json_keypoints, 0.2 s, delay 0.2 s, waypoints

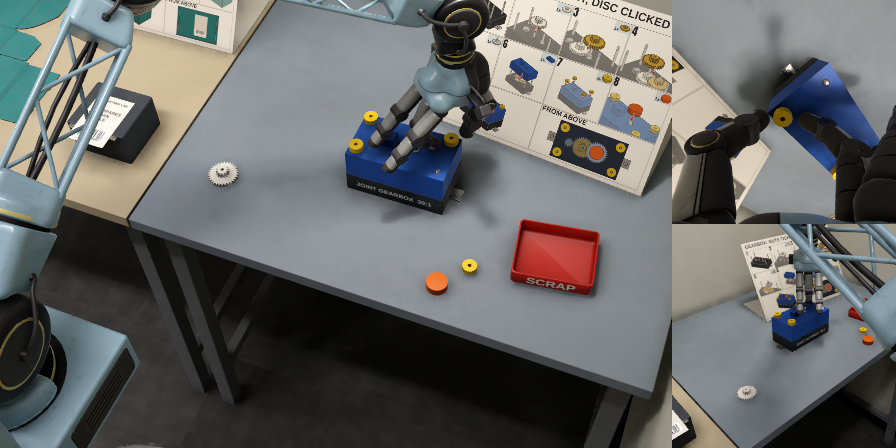R 747 -382 118, 0 0 -100, -72 70 0, 36, tips 0 -30 176, 30 125 157, 0 29 178, -30 124 157. Base. Camera -259 -683 1291, 53 28 -80, 39 -92 -6
{"arm": {"points": [747.1, -381.5, 237.7, 767.6, -401.2, 117.8, 727.4, -362.2, 117.6], "thumb": [0.0, -30.4, 176.0], "index": [30.3, 125.0, 156.7], "middle": [0.0, 28.9, 178.0], "ring": [-30.3, 124.3, 157.3]}, "base": [0.0, 0.0, 0.000]}

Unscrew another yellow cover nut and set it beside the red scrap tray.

{"arm": {"points": [747.1, -382.7, 238.1, 762.4, -396.6, 118.0, 732.3, -367.7, 118.1], "thumb": [0.0, -23.4, 176.0], "index": [30.3, 125.1, 156.2], "middle": [0.0, 21.9, 176.0], "ring": [-30.3, 126.3, 155.3]}, "base": [0.2, 0.0, 0.000]}
